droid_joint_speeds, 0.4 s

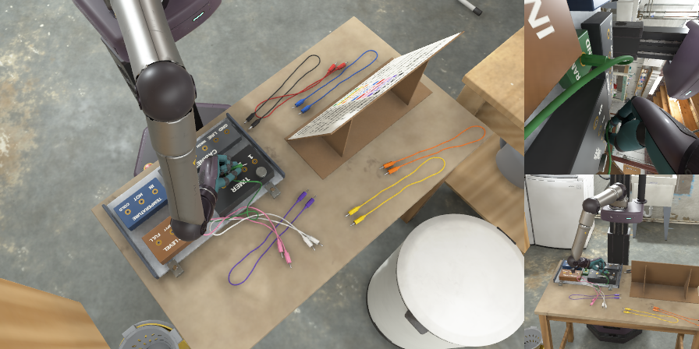R joints 19 86 -11 73 -141 -89 -60, 397 -32 50, 12 82 -57, -98 20 7, 0, tips 13 38 125, 15 60 128, 6 44 67, -10 40 60, -21 40 54. Torso joints 867. Base. Camera 845 -233 1149, -33 21 -92, 63 77 -5

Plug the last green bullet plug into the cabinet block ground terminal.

[-0.09, -0.21, -0.06, 0.23, -0.01, 0.09, 0.04, 1.00, 0.001, 0.011, -0.004, 0.003, -0.012, -0.005, 0.000, 0.000, -0.007, -0.002, 0.004, -0.005, -0.001, 0.004, -0.003, 0.001, 0.000, 0.000, 0.000]
